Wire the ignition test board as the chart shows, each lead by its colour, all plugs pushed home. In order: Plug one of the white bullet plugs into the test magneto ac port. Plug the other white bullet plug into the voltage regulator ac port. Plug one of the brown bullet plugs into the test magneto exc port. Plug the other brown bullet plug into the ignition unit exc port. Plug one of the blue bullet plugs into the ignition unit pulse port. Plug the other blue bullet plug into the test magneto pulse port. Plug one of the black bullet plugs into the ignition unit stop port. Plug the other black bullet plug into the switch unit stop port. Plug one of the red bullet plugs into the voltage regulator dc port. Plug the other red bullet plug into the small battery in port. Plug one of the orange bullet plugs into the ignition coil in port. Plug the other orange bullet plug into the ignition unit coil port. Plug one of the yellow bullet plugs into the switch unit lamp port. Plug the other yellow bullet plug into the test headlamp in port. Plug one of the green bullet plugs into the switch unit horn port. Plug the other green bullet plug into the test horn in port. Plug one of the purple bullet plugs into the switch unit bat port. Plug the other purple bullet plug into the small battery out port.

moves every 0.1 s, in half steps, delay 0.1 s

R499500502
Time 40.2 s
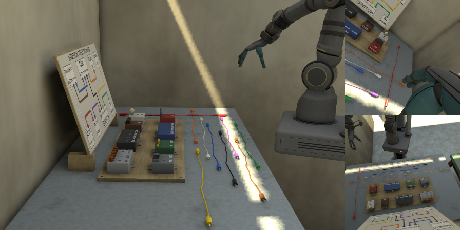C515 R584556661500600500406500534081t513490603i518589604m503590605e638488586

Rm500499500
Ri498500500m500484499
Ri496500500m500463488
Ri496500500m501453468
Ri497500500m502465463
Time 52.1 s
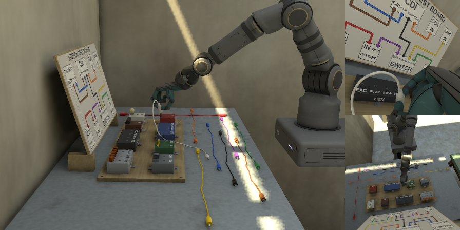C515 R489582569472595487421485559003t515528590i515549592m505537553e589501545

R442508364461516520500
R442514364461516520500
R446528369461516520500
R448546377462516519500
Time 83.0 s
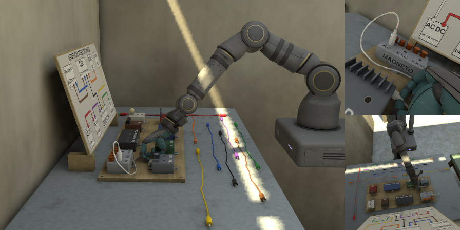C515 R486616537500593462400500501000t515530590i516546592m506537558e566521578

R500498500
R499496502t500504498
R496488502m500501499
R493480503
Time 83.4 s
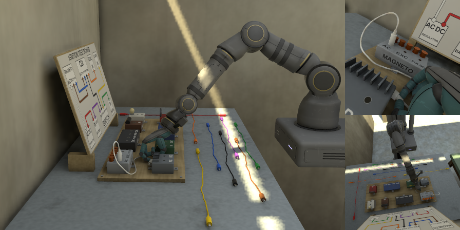C515 R486616537500593462400500501000t515530590i516546592m506537555e566521578

R491468504
R491456504
R492444505
R493436503
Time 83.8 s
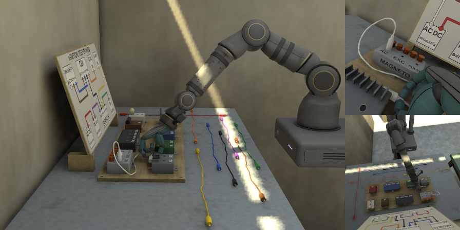C515 R484612537500593462400500501000t514530590i516545592m506538554e567520579

R496438502
R497446501
R500462500
hold
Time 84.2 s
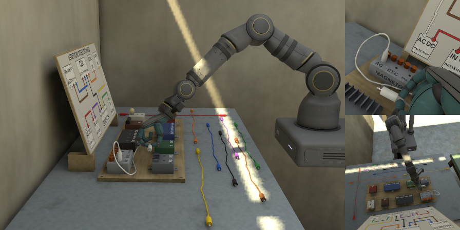C515 R484603538500593462400500501000t514530590i516545592m506538554e570515579

hold
hold
hold
R506474494
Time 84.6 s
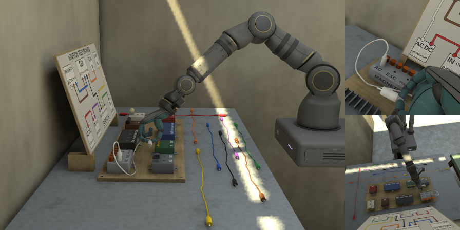C515 R484601538500593462400500501000t514530590i516545592m506538554e571514579

R512446484
R523414472500496500500
R531396463500490500500
R543394451500484500500
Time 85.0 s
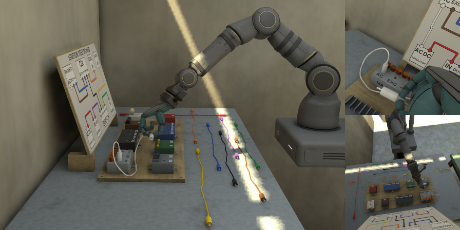C515 R486593535500593462400500501000t514530590i516545592m506538554e574510577

R555402443500480500500
R570426431500478500500
R583448422500476500500i501495497
R591474416500476500500i501496498
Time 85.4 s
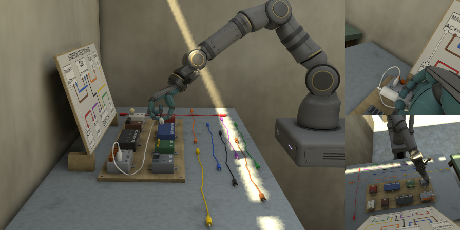C515 R494579526503593463400500491000t514530590i516545592m506538554e582502576

R596494412499476497500
R598510413499476497500
R599518411499476497500
R600526414500476500500
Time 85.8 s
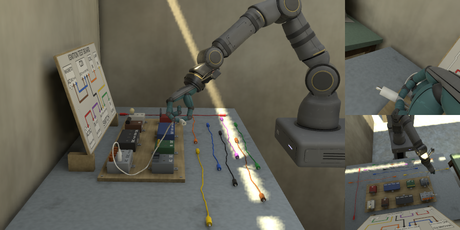C515 R509578513508593464402500479000t514530590i516545592m506538554e588497574

R597532415500476500500
R592546419500476500500
R585560426500474500500
R571580436498476499500
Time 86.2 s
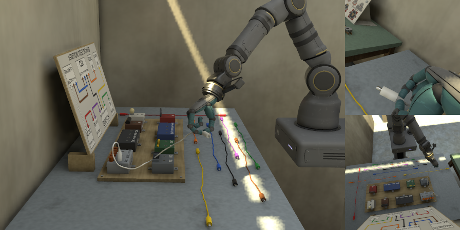C515 R523583500513593465406500467000t514530590i516545592m506538554e591496570

R558598449498476499500
R540612464498478499500
R527620477500478500500
R516618486500482500500
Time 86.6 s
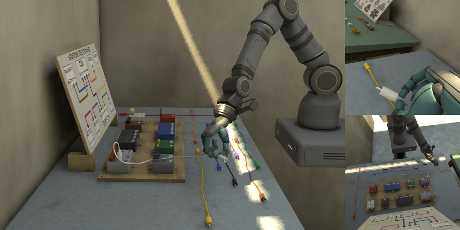C515 R532598492517593466411500455000t514530590i516545592m506538554e584500566

R509608494
R505586496500492500500
R504560498
R502534501
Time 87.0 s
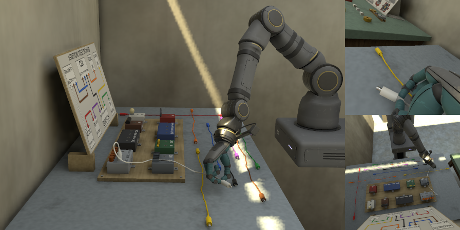C515 R534614491520593468414501449000t514530590i516545592m506538554e574510564

hold
hold
hold
hold
R499504502
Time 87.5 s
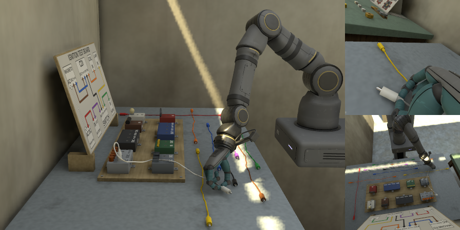C515 R534617491520593468414500449000t514530590i516545592m506538554e571513563

R499510502
R499514502
R500514500
hold
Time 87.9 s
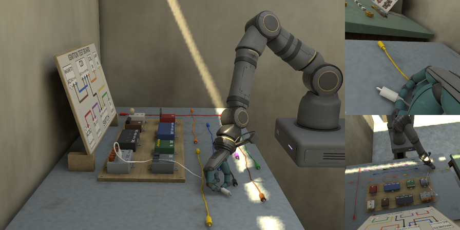C515 R534618491520593468414501449000t514530590i516545592m506538554e571513563

R500506500
hold
hold
hold
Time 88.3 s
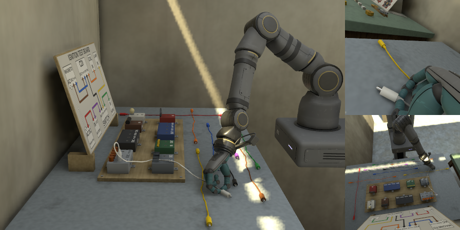C515 R534619491520593468414500449000t514530590i516545592m506538554e570514563

hold
Rt501503499i500497498
Rt500498500i499503499m500499503
Rt500494500i498510500m500498506
Rt500492501i498511500m500499507
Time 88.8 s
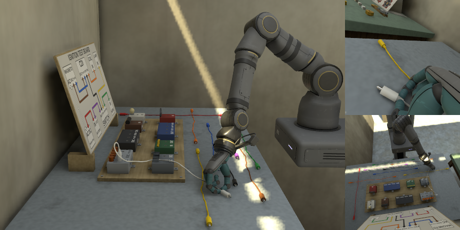C515 R534619491520593468414500449000t514530590i516546591m506537555e570514563

Rm500500505
Rm500501503
Rt500499500
Rt500499500
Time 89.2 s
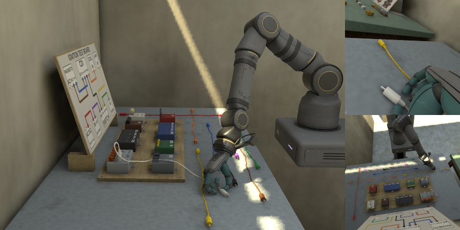C515 R534619491520593468414500449011t514523591i514556591m506536561e570514563

hold
R499498502
hold
hold
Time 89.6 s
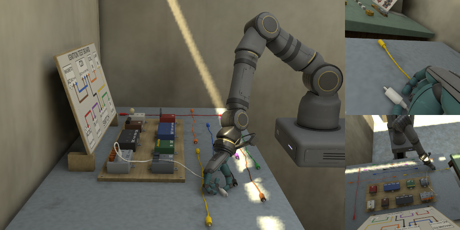C515 R534619491520593468414500449012t514522591i514557591m506537562e570514563

R499494502
R501490503
R501480503
R501468503
R499448502
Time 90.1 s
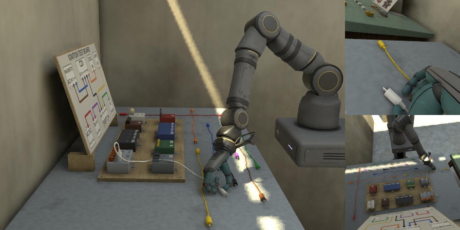C515 R534618491520593468414500449012t514522591i514557591m506537562e570514563

R500426500
R500402500
R500386500
R500396500
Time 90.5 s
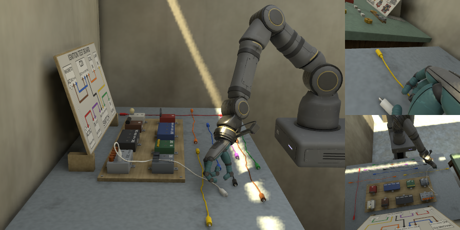C515 R534611491519593468414500449013t514522591i514557591m506537562e575508565

R502428501
hold
R501486503500500500500
hold
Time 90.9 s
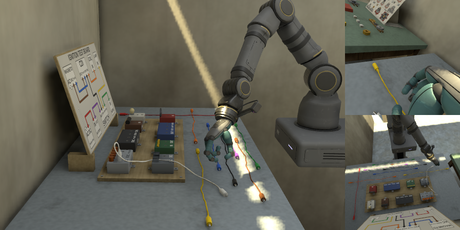C515 R534596491519593468414500449013t514522591i514557591m506537562e582502568

hold
hold
R500502496498508492500
R503504492499516483500
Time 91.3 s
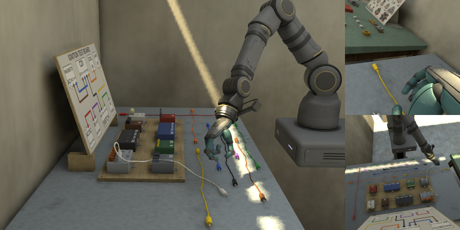C515 R534596491519593468414500449013t514522591i514557591m506537562e582501568

R504508490498526470500
R502508494498532466500
R499510497497536460500
R498510499497538460500
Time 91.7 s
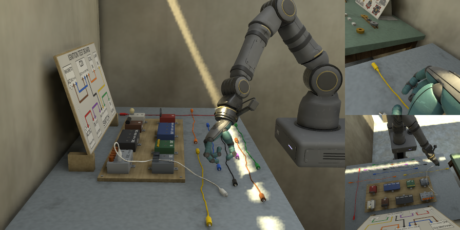C515 R535597489528589464409512460013t514522591i514557591m506537562e582501565

R497508501498538458500
R499508502498538458500
R499506502500538460500
R499508502500540460500
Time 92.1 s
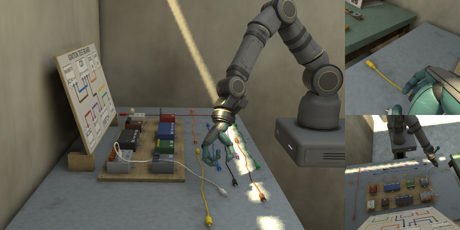C515 R535598489539581456408532478013t514522591i514557591m506537562e582502562

R498508503499540461500e491508487
R498508503499540461500e490510489
R500508504500540462500e491510492
R500506504501540461500e491510487
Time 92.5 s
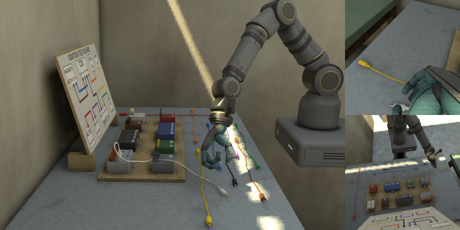C515 R535599489545572447414551497013t514522591i514557591m506537562e581503560

R501506503501540461500
R501506503501540461500
R501506503503540462500
R500506504503540462500
